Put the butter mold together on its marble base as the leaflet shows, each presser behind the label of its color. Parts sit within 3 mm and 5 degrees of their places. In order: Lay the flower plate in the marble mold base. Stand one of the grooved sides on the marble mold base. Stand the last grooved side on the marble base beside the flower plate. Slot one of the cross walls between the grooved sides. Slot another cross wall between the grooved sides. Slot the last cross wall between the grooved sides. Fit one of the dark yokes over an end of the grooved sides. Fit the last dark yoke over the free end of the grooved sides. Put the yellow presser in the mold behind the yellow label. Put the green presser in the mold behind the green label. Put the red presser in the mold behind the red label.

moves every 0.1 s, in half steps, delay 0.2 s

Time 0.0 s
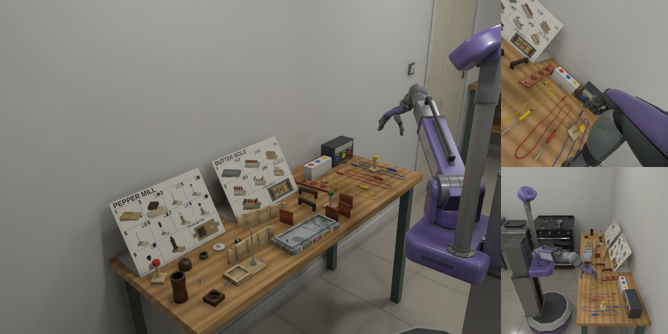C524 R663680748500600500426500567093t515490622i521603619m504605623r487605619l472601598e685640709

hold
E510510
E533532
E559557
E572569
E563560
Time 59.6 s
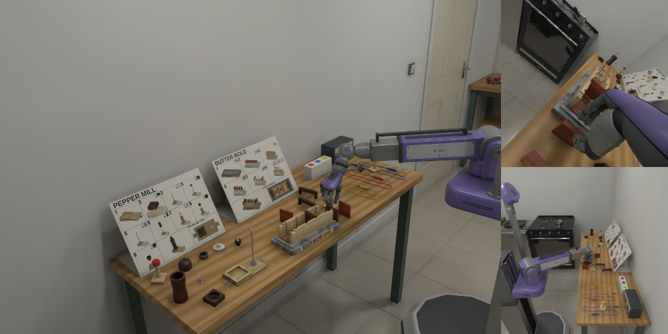C524 R578729662500600500427500431024t515528622i524567623m506567623r492531578l482532571e621676679

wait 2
R503510500
R503524500499498498500
R501528502
R502522503
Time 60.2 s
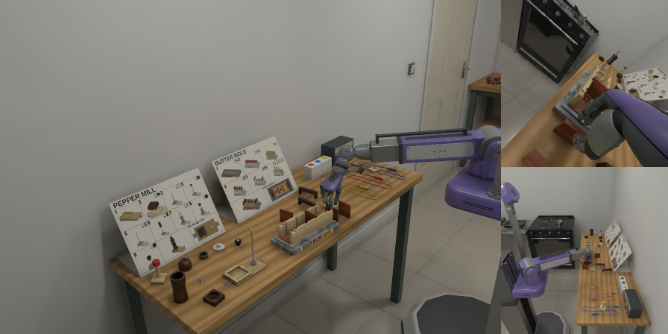C524 R579731662500600500427500431024t515528622i524567623m506567623r492531578l482532571e621677679

R504512502
hold
hold
hold
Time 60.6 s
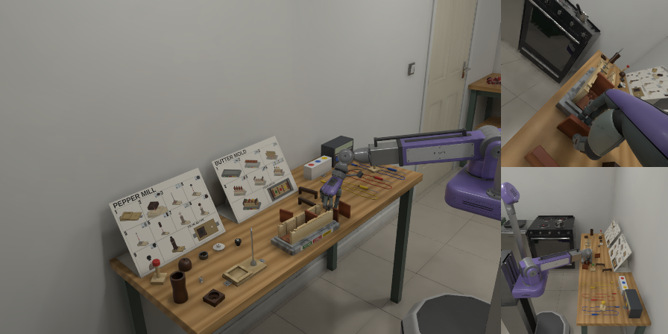C524 R579735662500600500428500431024t515528622i524567623m506567623r492531578l482532571e621682680

Rt501512500i498494500m498493501
hold
Ri498494499m499492499
Ri499494499m500496499
Rt500503499i499494499m500495499
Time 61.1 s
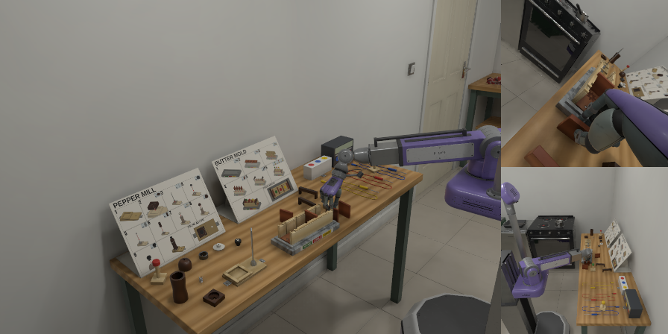C524 R579735662500600500428500431009t516537623i522562623m504561624r492531578l482532571e621682680

Rt500505498i499493498m500494498
Rt500508497i499490497m499493498
Rt501511495
Rt501515494i500493498m500495498
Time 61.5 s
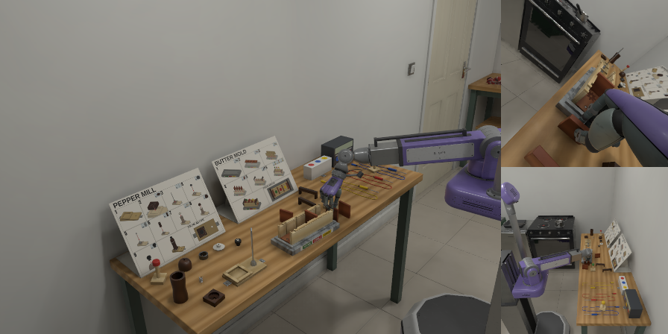C524 R579735662500600500428500431006t516536623i521558622m504557623r492531578l482532571e621682680

Rt501518493m501497498
hold
hold
R500482500
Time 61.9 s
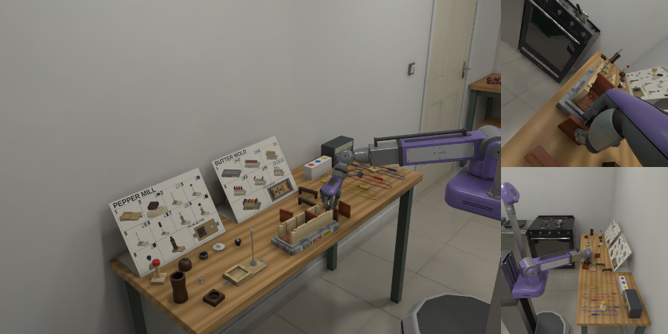C524 R579735662500600500428500431005t516538622i521558622m503558623r492531578l482532571e621682680

R500462500
R503436500
R503416500
R498406497
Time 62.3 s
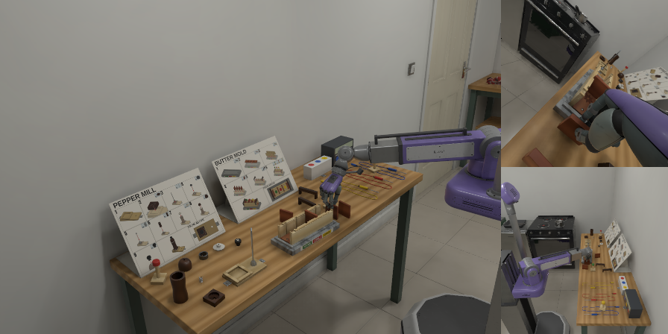C524 R578730662500600500428500431005t515538622i521559622m504558623r492531578l482532571e620679680

R489406488502500499500
R478422476503502498500
R466442466502504496500
R455466454504504495500
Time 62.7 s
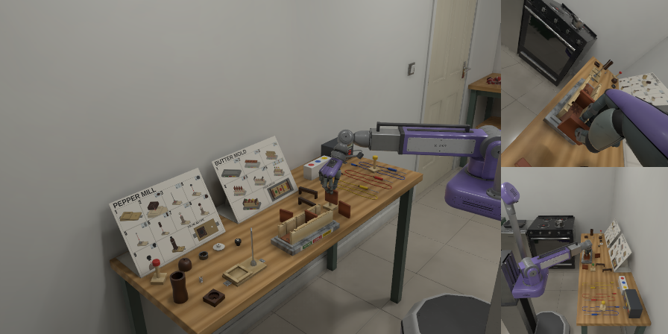C524 R577710661501600501428501431005t515538622i521559622m504558623r492531578l482532571e619663678

R448488448504502495500
R456506455502502496500
R471518469503502498500
R486524483
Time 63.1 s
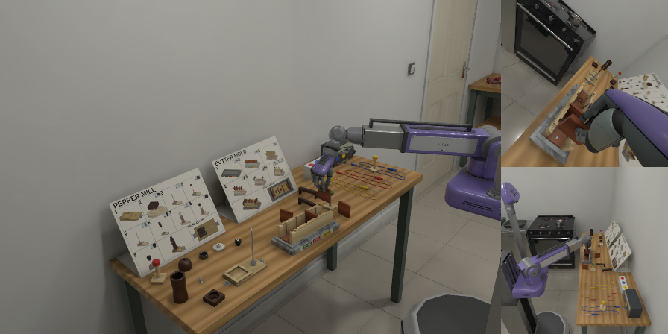C524 R566705650505600504426506433005t515538622i521559622m504558623r492531578l482532571e609655669

R497526495
R503518500
hold
hold
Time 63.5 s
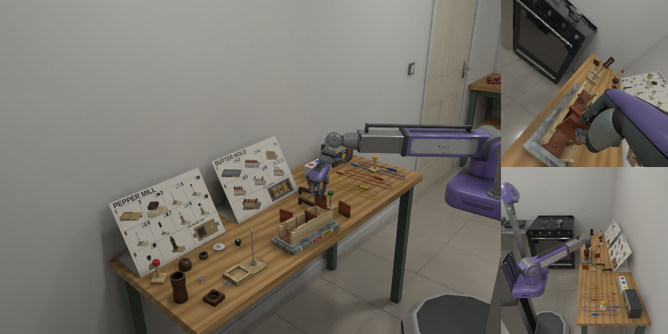C524 R563711647506600505426508433005t515538622i521559622m504558623r492531578l482532571e604659665

R501496502
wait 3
R503498500498500501500
R504500502495500503500
R505500504495498506500
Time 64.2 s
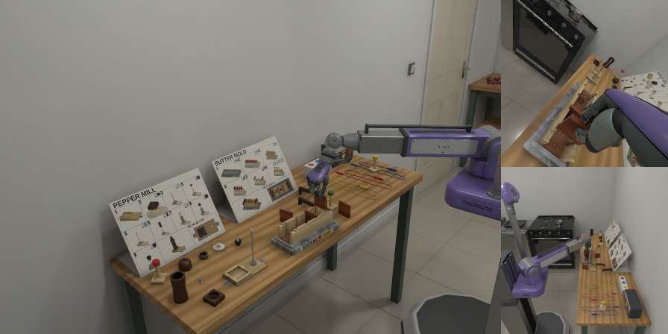C524 R563711647506600505426508433005t515538622i521559622m504558623r492531578l482532571e604660665

R505500504495496506500
R504504502495498506500
R503506500497498502500
R503508500
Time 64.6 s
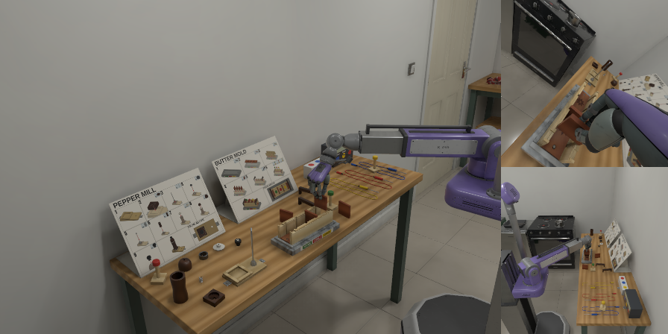C524 R564711648502600501427502432005t515538622i521559622m504558623r492531578l482532571e606662667

R501508502
R503506500
R503506500
R502504499
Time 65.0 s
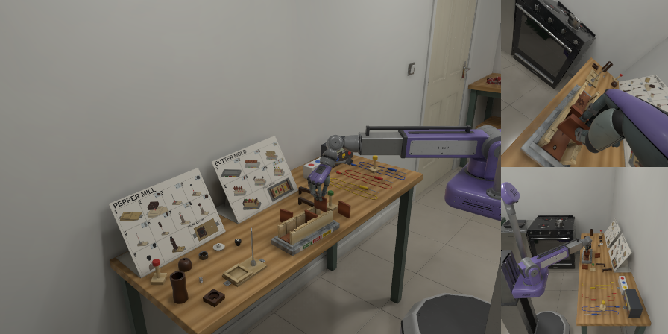C524 R563713648501600500427501432005t515538622i521559622m504558623r492531578l482532571e606663668

hold
R503498500
hold
hold
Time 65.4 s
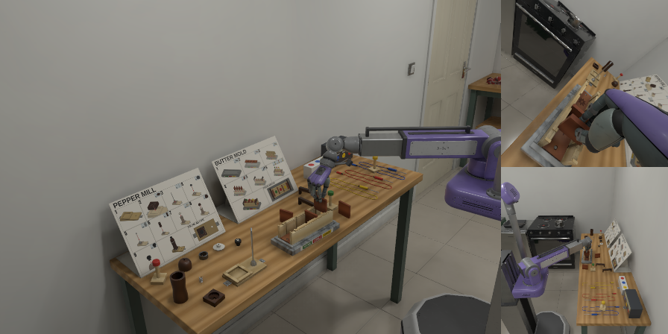C524 R563714648501600500427501432005t515538622i521559622m504558623r492531578l482532571e606664667

R503512500
R503528500
R501536502
R501538502
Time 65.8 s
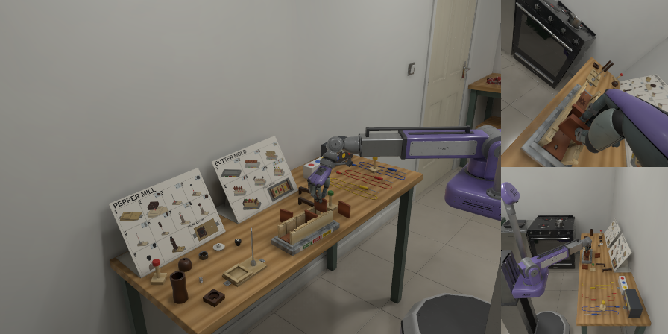C524 R564716648501600500427501432005t515538622i521559622m504558623r492531578l482532571e606665668

R503534500
R503528500
R503514500
hold
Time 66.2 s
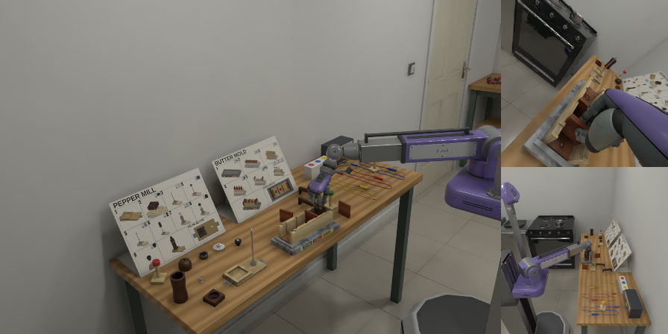C524 R564724648502600500427501432005t515538622i521559622m504558623r492531578l482532571e606672668

hold
Rt499501500i500498500m500499500
R501500502i500499500m500499500
Rt500500499i500499500m500500499
R503498500t500500499i500501500m500501500
Rm500501500
R503494500t500499500i500502500m500501500
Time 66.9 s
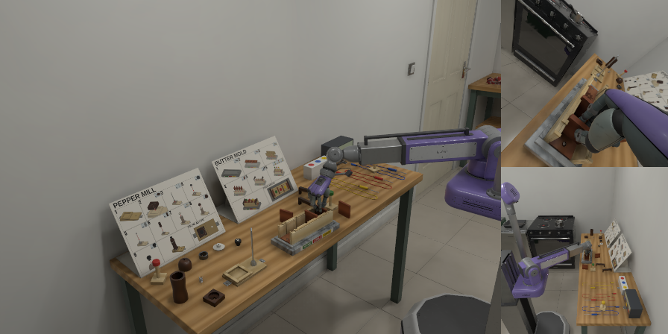C524 R564726648501600500427501432008t515537622i521559622m504559623r492531578l482532571e606674668

R501482502t500498500i500503500m500503500
R501470502t500492500i500507500m500506500
R504458502i501508500m501506500
R509452506i502505500m502504500
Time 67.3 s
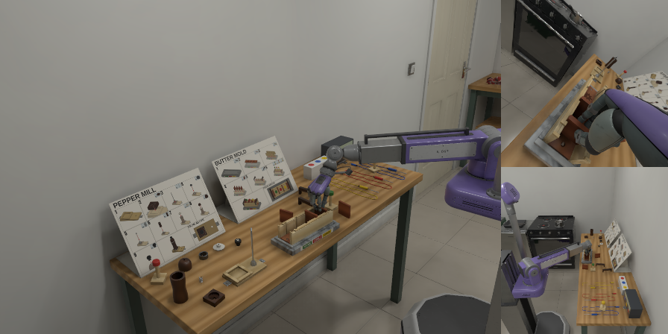C524 R564723648501600500427501432015t515533622i521564623m503563623r492531578l482532571e606671668

R523462515498504501500
R537474528498506501500i501499500m502501500
R555488542500508500500
R569500552501510502500i500498500
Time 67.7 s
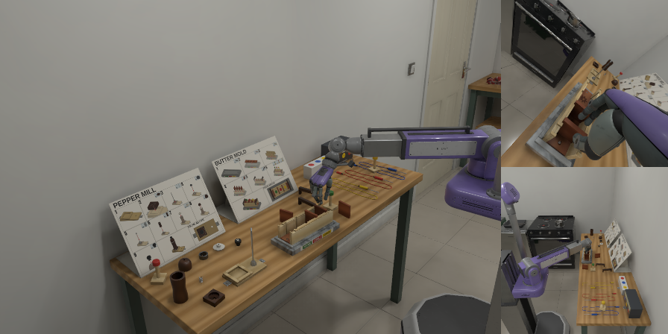C524 R567716650501600499426500433024t515528622i523569623m505567623r492531578l482532571e609666669

R577510556501510502500
R577518556500510500500
R570524553500510500500
R561528547502508499500
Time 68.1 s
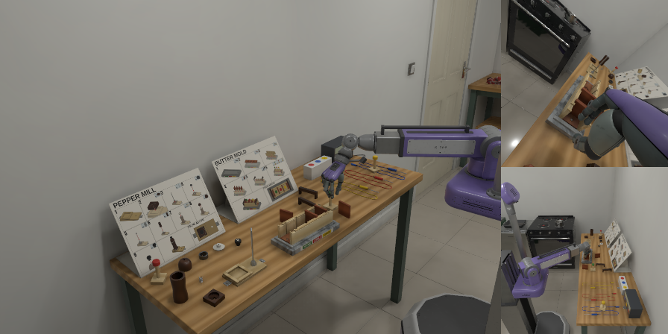C524 R581717661500600500421500439024t515528622i523567623m506567623r492531578l482532571e624666676

R546534533502506499500
R527538520500504500500
R513534511
R505526504
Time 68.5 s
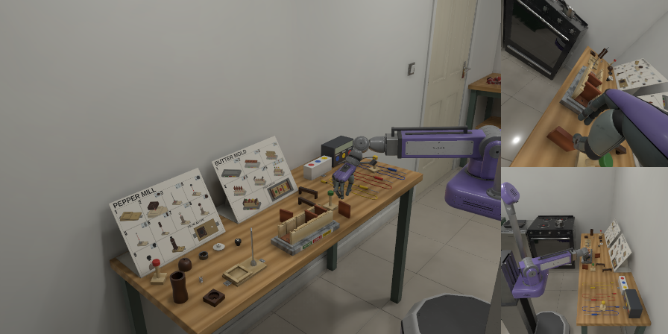C524 R593724670499600500418499443024t515528622i523567623m506567623r492531578l482532571e638671682

R503514500
hold
hold
hold
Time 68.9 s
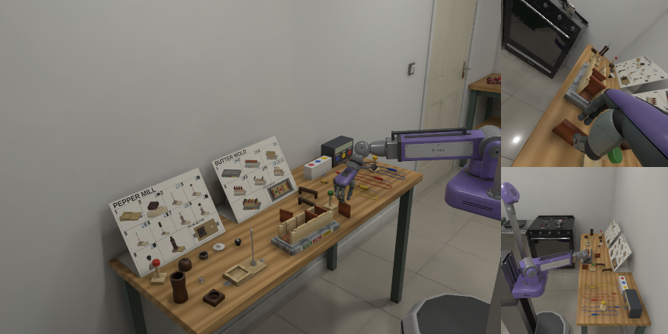C524 R594729671500600500418500443024t515528622i523567623m506567623r492531578l482532571e639676683

hold
R500512500
R500524500
R501528502
R503524500
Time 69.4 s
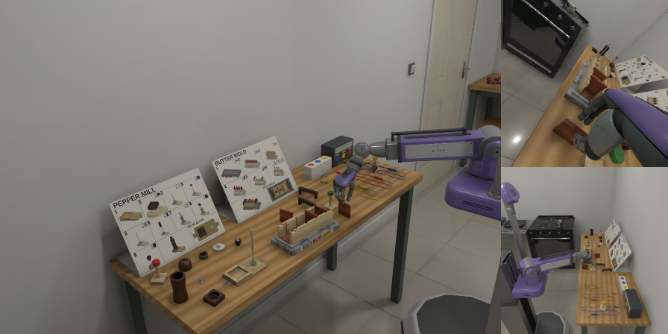C524 R594731671500600500418500443024t515528622i523567623m506567623r492531578l482532571e639677683

R503512500502500499500
hold
hold
hold
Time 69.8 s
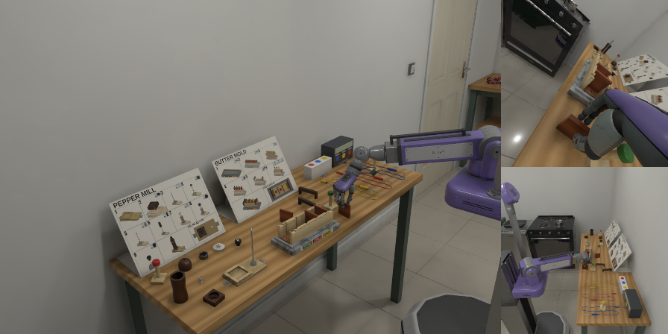C524 R594735671500600500418500443024t515528622i523567623m506567623r492531578l482532571e639681683

Rt501512500i498494499m497492500
hold
Ri499494499m498492499
Ri499494499
Rt500504499i499494499m501495499
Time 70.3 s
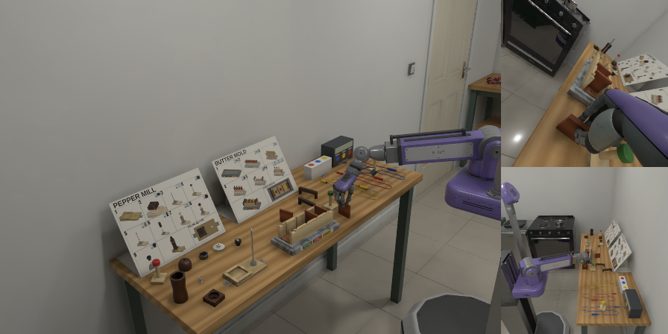C524 R594735671500600500418501443008t516538622i521561622m504561623r492531578l482532571e638681683

Rt500506498i499494499m501494499
Rt501509497i500494499m501493499
Rt501512495i500492498m501493498
Rt501513494i500490497m500494497
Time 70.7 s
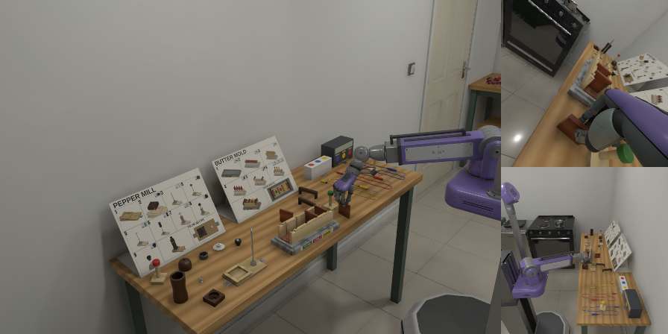C524 R594735671500600500418501443006t516537623i521558622m504558624r492531578l482532571e638681683

Rt500514494i500489497m500496497
hold
hold
R502484499
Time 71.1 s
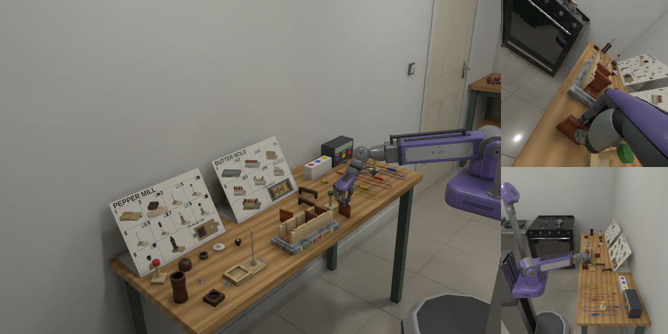C524 R594735671500600500418501443005t515536623i522556621m504557623r492531578l482532571e638681683

R499466498
R494442495
R486428488
R469420473500498500500
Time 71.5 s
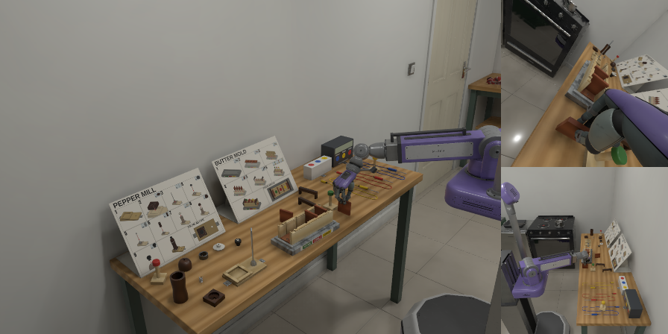C524 R593730670500600501418501443005t514536623i522555621m504558623r492531578l482532571e638678683

R452422461
R437434449500496500500
R429446442500496500500
R425460440500496500500
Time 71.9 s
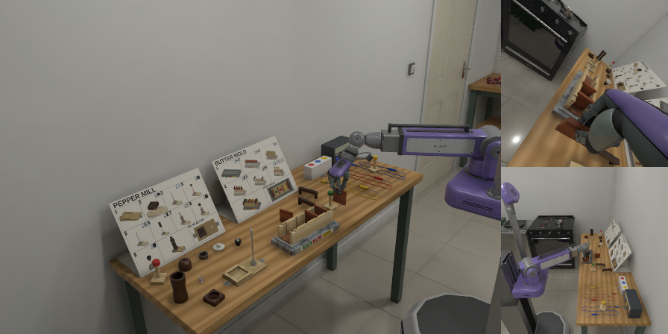C524 R585714663501600501418501442005t514536623i522555621m504558623r492531578l482532571e632665678

R423468437500494500500
R420476437500494500500
R419478435500496500500
R419480435500496500500
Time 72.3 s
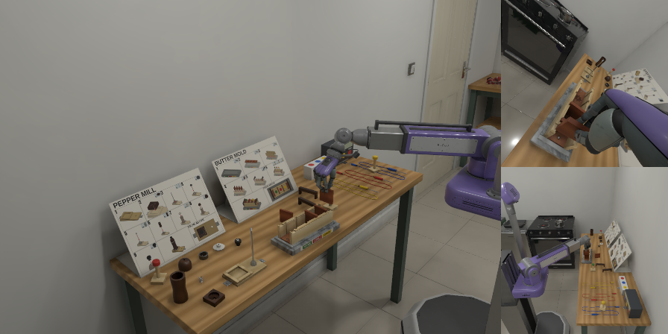C524 R567705650502600502421503439005t514536623i522555621m504558623r492531578l482532571e614657668

R421484434500494500500
R429492442500496500500
R437502449500496500500
R457520464
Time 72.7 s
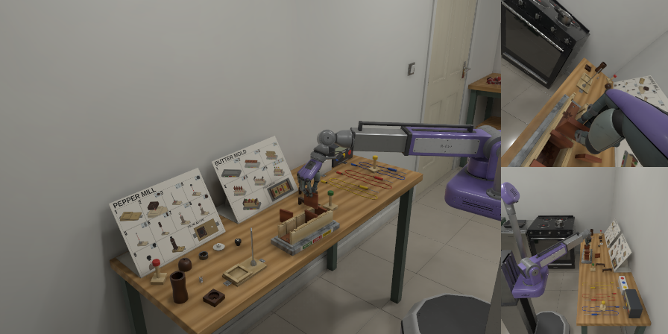C524 R549702635503600503423504436005t514536623i522555621m504558623r492531578l482532571e595653656

R472532478
R489532491
R499528498
R503516500
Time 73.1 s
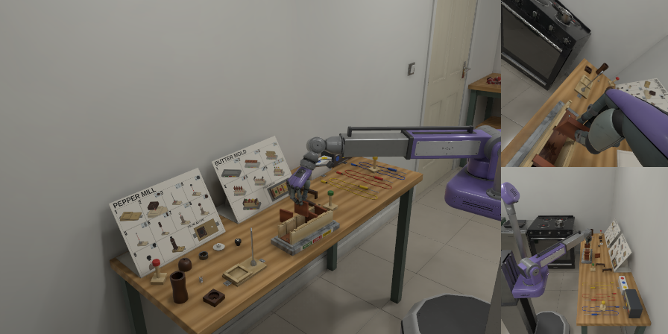C524 R540707628503600503424504435005t514536623i522555621m504558623r492531578l482532571e583656649

hold
hold
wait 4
R503498500500502500500
R503498500500506500500
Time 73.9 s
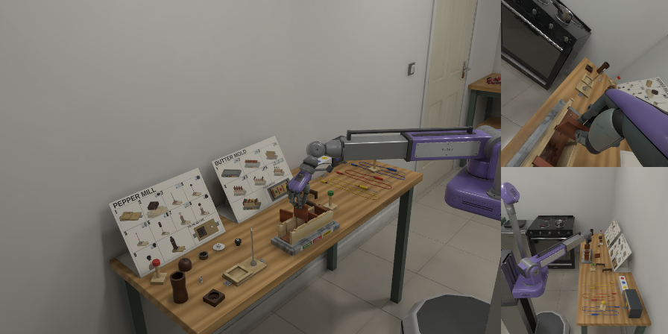C524 R540711628503600503424504435005t514536623i522555621m504558623r492531578l482532571e583660649

R503498500502508499500
R503496500502510499500
R503498500500510500500
R503498500500510500500
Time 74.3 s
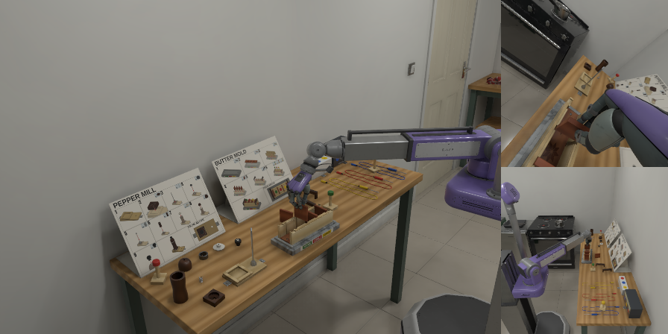C524 R540711628504600503421505439005t514536623i522555621m504558623r492531578l482532571e583660648

R503500500502508499500
R503504500
R501508502
R501508502
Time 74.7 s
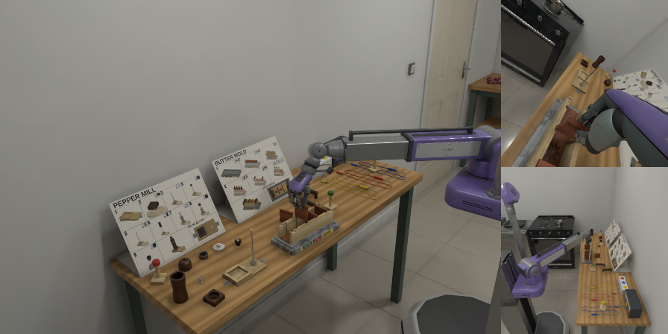C524 R540711628505600504417506444005t514536623i522555621m504558623r492531578l482532571e585660647

R503508500
R503508500
R503506500
R503502500
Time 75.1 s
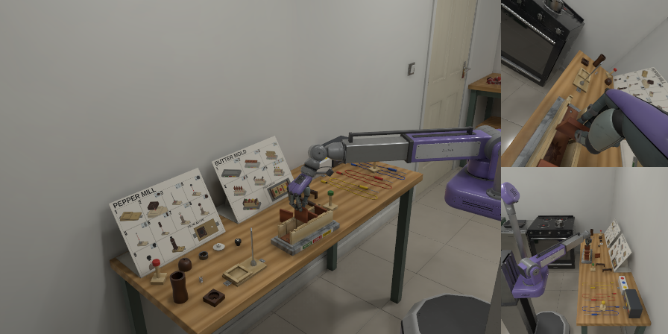C524 R540713628505600504417506444005t514536623i522555621m504558623r492531578l482532571e584662647

hold
hold
R503512500
R501526502
R500534500
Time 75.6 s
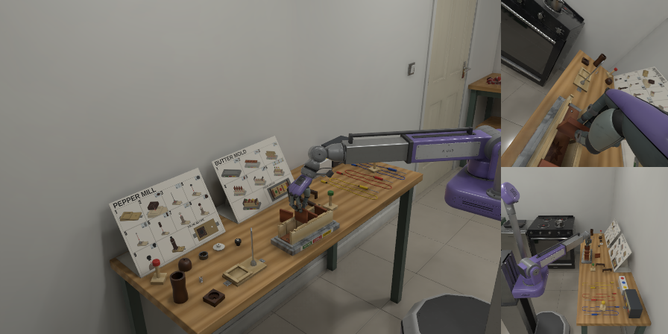C524 R540714628505600504417506444005t514536623i522555621m504558623r492531578l482532571e585663647

R503538500
R503534500
R503526500
R503516500
